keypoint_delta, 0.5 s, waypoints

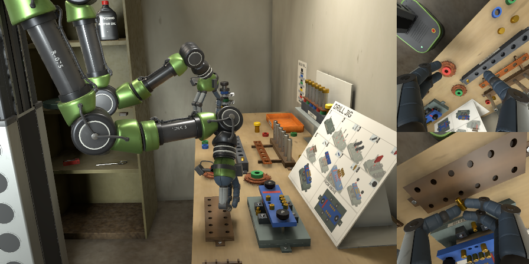R 66 487 889, 11 99 4, 32 -7 95, 3, tips 0 -11 129, 12 11 131, -12 6 130. L 27 330 1336, 0 100 0, 75 0 66, 78, tips 0 48 146, 12 -47 147, -12 -47 147. Base. Camera 531, -1 29 96, 100 4 0

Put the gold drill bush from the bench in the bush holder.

R507502488557488525571478499t500502499i500496499m500501500 L501501500504499504497499498t500500500m500500500 B500500500
